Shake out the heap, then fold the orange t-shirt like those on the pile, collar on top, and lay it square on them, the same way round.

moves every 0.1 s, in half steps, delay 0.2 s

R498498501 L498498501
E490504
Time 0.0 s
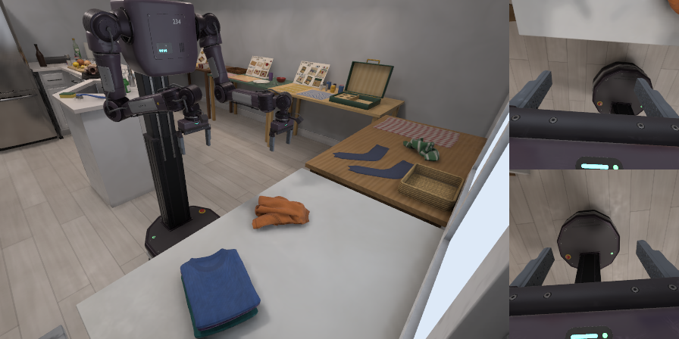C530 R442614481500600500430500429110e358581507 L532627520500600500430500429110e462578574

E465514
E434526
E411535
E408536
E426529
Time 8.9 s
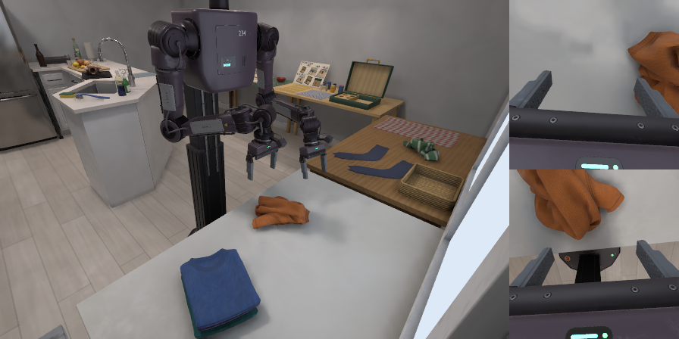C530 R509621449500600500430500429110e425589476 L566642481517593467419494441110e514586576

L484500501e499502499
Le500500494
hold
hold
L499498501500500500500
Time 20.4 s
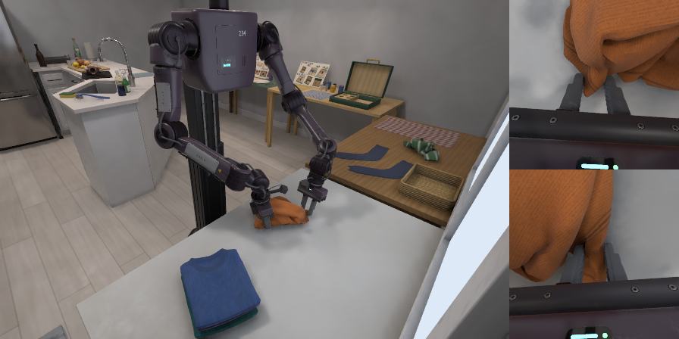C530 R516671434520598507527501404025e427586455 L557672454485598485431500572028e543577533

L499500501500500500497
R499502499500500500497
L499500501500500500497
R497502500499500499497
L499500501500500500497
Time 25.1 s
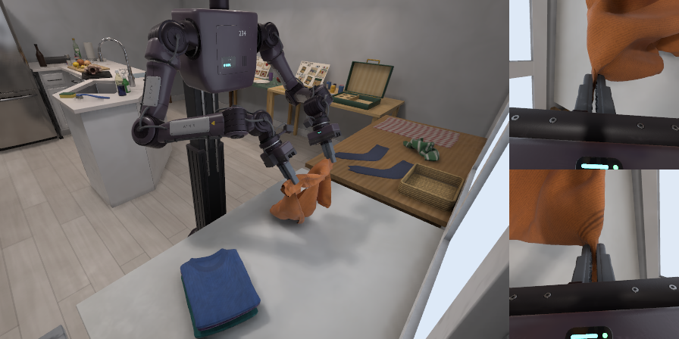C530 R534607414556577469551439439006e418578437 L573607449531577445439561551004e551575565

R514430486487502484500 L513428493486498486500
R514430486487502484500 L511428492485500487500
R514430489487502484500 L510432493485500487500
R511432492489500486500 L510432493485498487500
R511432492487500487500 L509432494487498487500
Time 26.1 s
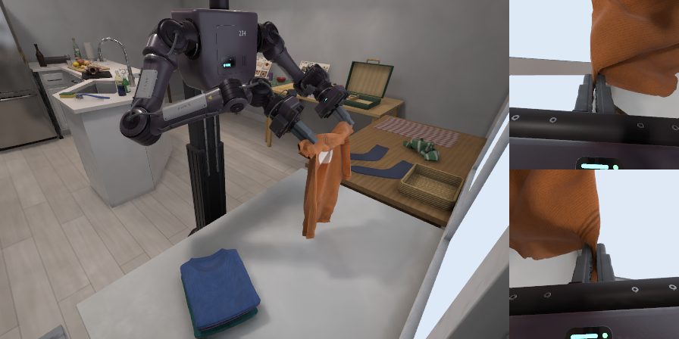C530 R543569407573549452530415457006e417568424 L580569445549549428457585529004e561566570

R507448496490500490500 L506448497489498489500
R504454496493502490500 L506454497490500493500
R503472500496500493500 L501472499493500496500
hold
L499498501
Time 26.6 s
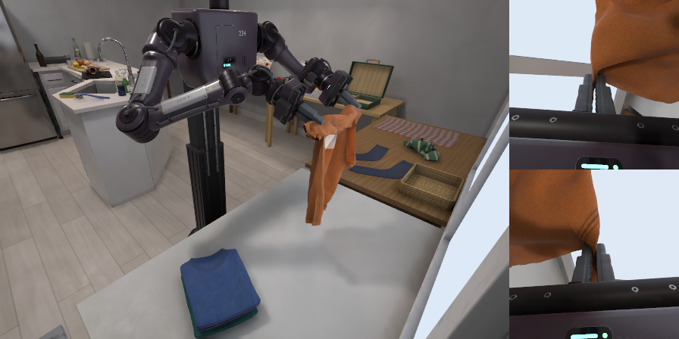C530 R545556405576538448521409464006e418563419 L582556443554538424464591520004e565561570

L499496501500500500500
hold
hold
hold
hold
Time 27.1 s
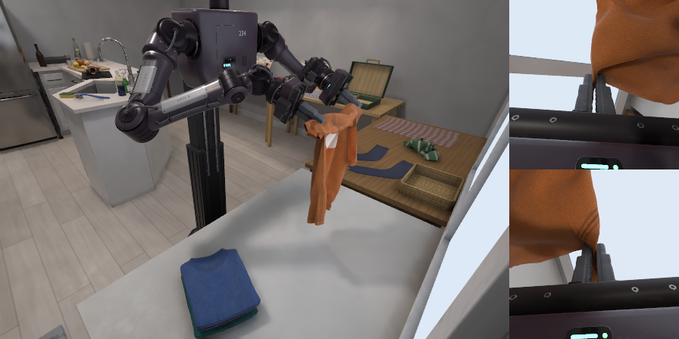C530 R545555405577537448521409465006e418563419 L582555443554537424464591520004e565561570

L497498503
hold
L497498503
hold
hold
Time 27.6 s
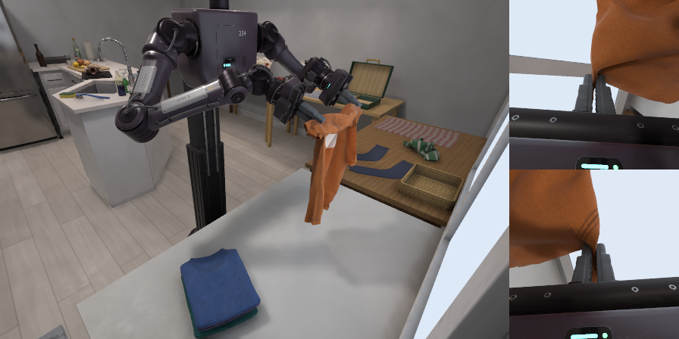C530 R545556405577537448521409465006e418563419 L581555443554537424464591520004e565561570

hold
hold
hold
hold
R503458492494500494500 L507458496494500494500
R509416483489500489500 L516414490489500489500
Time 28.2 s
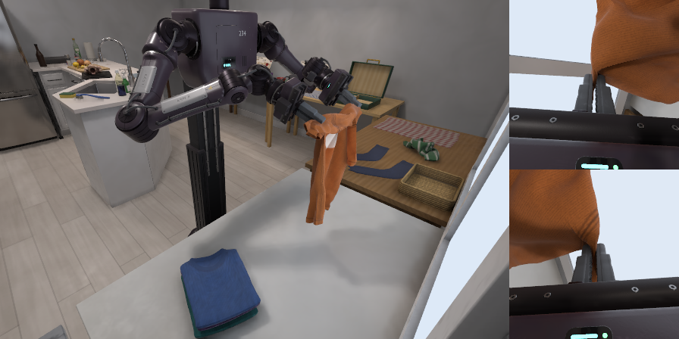C530 R545556405577537448521409465006e418563419 L581555443554537425464591520004e565561570

R513394482485500484500 L520392489485500484500
R509408486486500486500 L516408493486500486500
R483524511508500509500 L488524517507500507500
R463620533527500527500 L466622536525500526500
R489520511504500504500 L489522511504500504500
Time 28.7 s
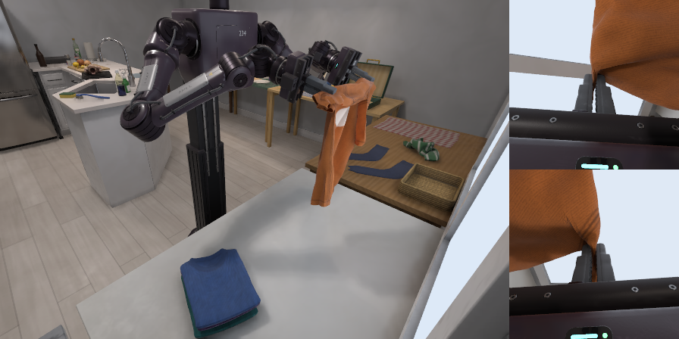C530 R547537401580526445512405473006e423561416 L585537441557526422473595512004e568559565

R521392479478502477500 L521392479479500479500
R504482493496502496500 L506480494497500497500
R476610521522500523500 L476608521521500521500
R493520507504498504500 L493520507503500503500
R520390483478500477500 L520390483479500479500
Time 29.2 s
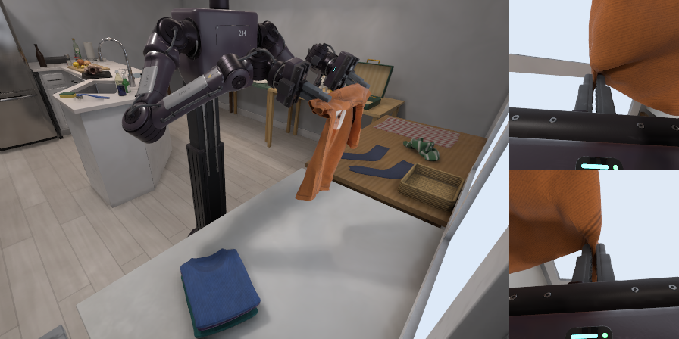C530 R545546403577535447519407467006e423563418 L583546443554534423467593518004e565562565

R501478499496500496500 L501478499497500497500
R471620525524500524500 L471622525524500524500
R479602521 L476602521517500517500
R499518501499500499500 L499518504500498500500
R506490494 L507490496496500496500
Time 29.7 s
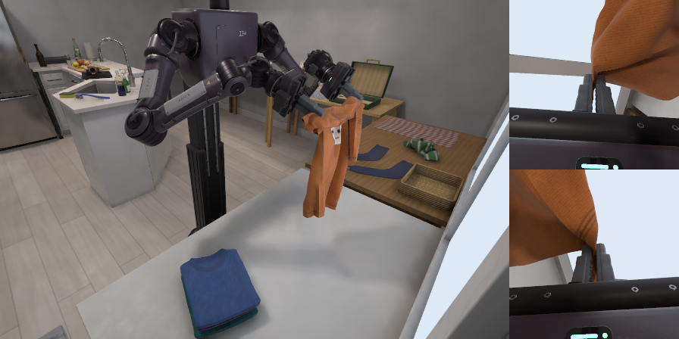C530 R543554405576541449523410462006e421567422 L581554445553540425462590522004e562566566

hold
hold
hold
hold
hold
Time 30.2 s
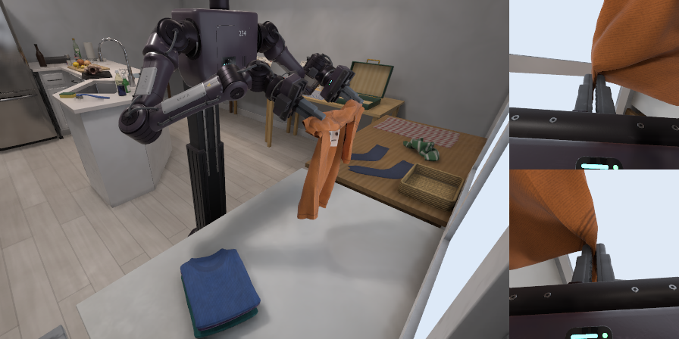C530 R544553404577538448521409464006e419565420 L582553444554538425464591520004e564563569

hold
hold
hold
hold
hold
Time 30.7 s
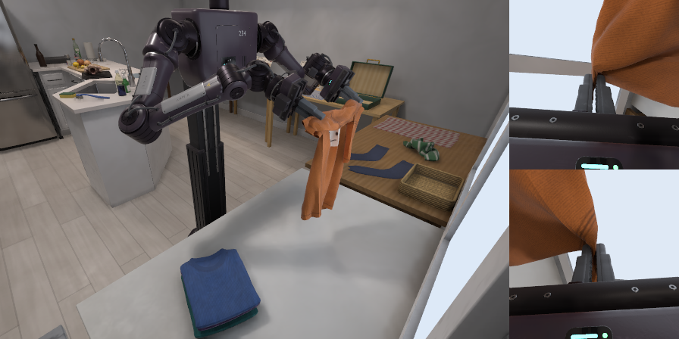C530 R544553404577538448521409464006e419565420 L582553444554538425464591520004e564563569

hold
hold
hold
hold
hold
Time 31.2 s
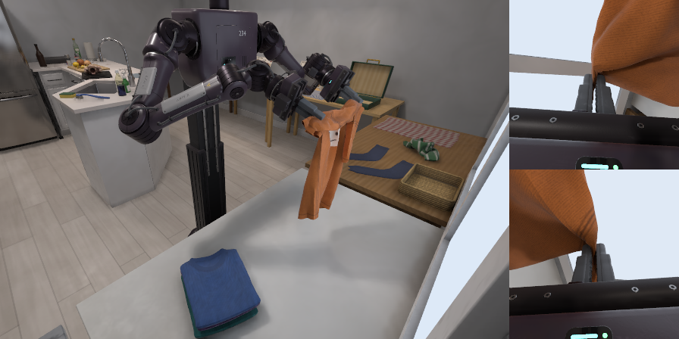C530 R544553404577538448521409464006e419565420 L582553444554538425464591520004e564563569

hold
hold
hold
hold
hold
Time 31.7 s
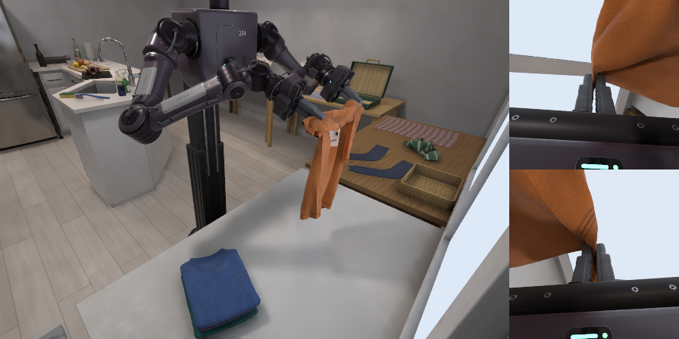C530 R544553404577538448521409464006e419565420 L582553444554538425464591520004e564563569

hold
hold
hold
hold
hold
hold
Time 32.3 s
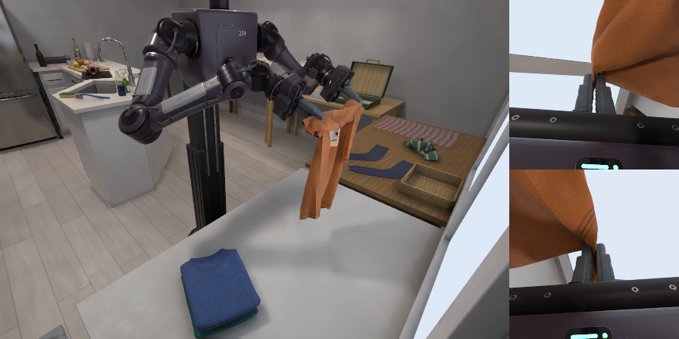C530 R544553404577538448521409464006e419565420 L582553444554538425464591520004e564563569

R517514478 L517508478
R536528454499502501500 L537518455501498499500
R543538444 L546526444
R543542447500500503500 L545532445503498500500
R537546452500500503500 L536534454
R530548462499502501500 L529536461501500499500
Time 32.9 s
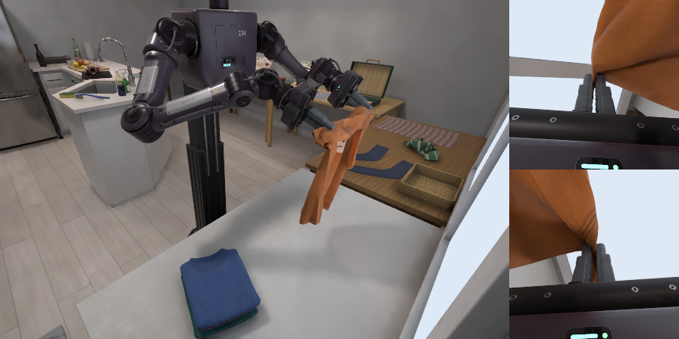C530 R551559396576538447522409465006e423563418 L589557436555538426464591521004e566562562

R522552471497502503500 L519542471504500499500
R512558478499502504500 L512550480
R500566489503502506500 L500560489506498503500
R492576500506500509500 L490570501508498506500
R483586508507500510500 L479582512510500507500
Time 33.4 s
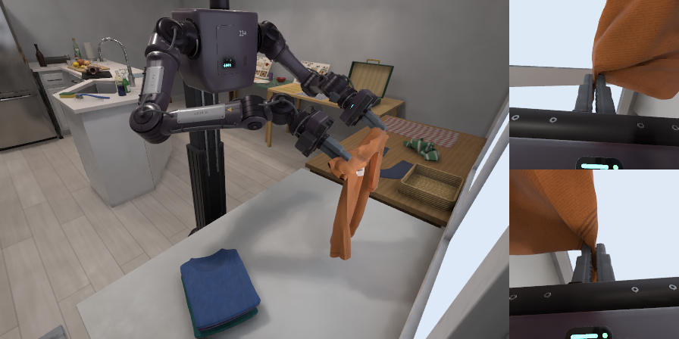C530 R559574385574541446524410465006e428563418 L597569425555541427464590523004e567562554

R474592514508500511500 L470588518510500507500
R470594521508500511500 L467596524511500509500
R469594522508500511500 L463598528511500509500
R469590525508500511500 L460594531511500509500
R467584526508500511500 L461586532513500510500
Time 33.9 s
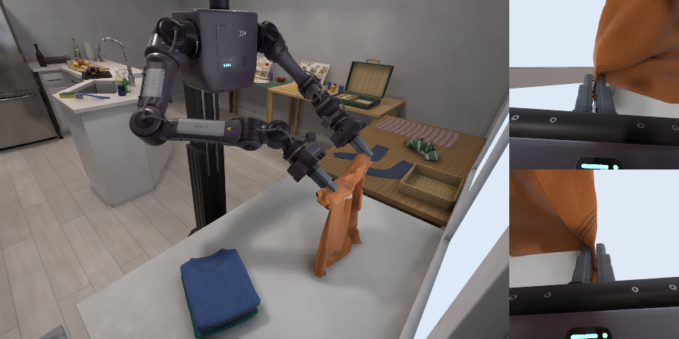C530 R554598387569551449533415459006e425566421 L592593427553551432458585532004e563565556

R461580532508500511500 L457580536511502511500
R457574539510500510500 L451576542510502510500
R451570545510498510500 L447572549508500509500
R446566550510498510500 L443568553510500510500
R443562550508500509500 L440564553510500510500
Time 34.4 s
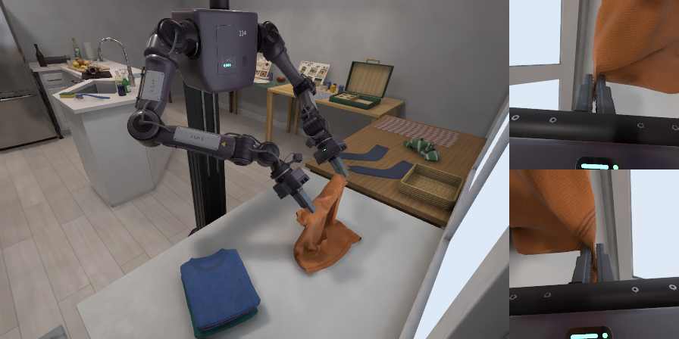C530 R545622395563563454541423452006e421570425 L580617437547563438451577541004e559569561

R443560553507500510500 L439564554511500509500e490504521
R443558553508500511500 L440562556511502509500
R447554552510500510500 L443558556508502509500
R448552550510498510500 L444556554510500510500
R450548549508498511500 L446554553511500509500
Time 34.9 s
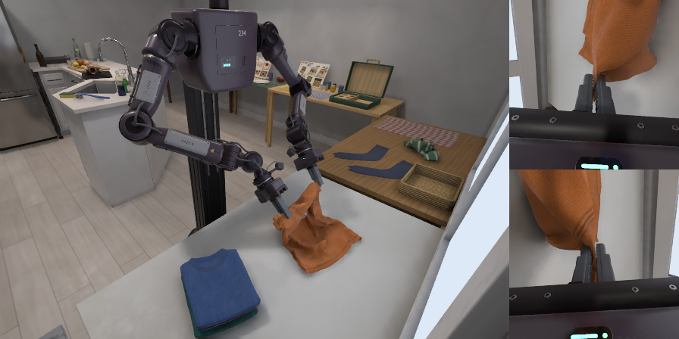C530 R529640409557572460549432446006e412571429 L564636452541572444445568548004e555571568

R449544547508500511500 L446552553511500509500
R451542547508500511500 L448548550511500509500
R453538546508500511500 L448546550511500509500
R453534546508500511500 L450542549511500509500
R454532545507500510500 L453538546511500509500
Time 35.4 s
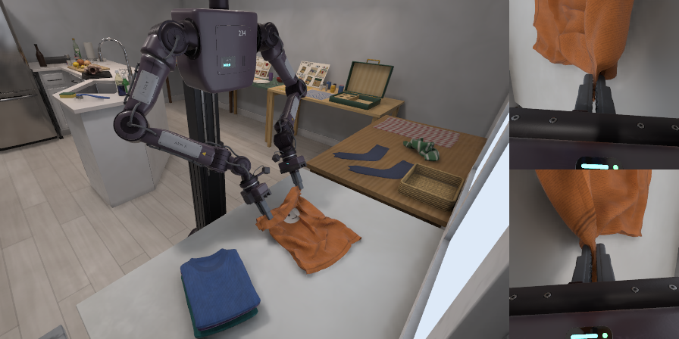C530 R515654423549581467556442441006e406572433 L549651466534581452439558554004e551573574

R457530542507500510500 L454536545508500509500
R460526539507500510500 L456534543507502507500
R466520534507500507500 L463528539508502506500
R479512521 L478516524
R493504507
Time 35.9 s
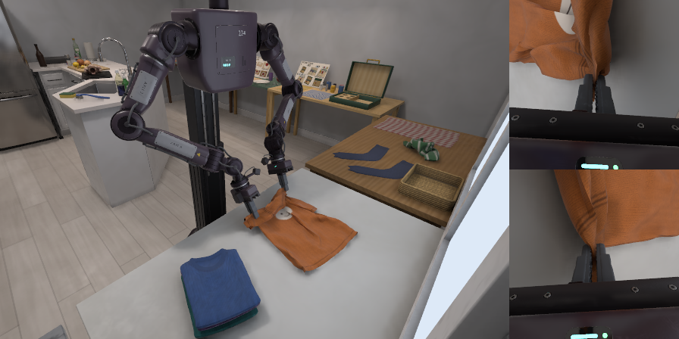C530 R503662434541587474561452437006e402572436 L536662479527587459436548559004e547574578

L497500500
hold
L499498501
hold
hold
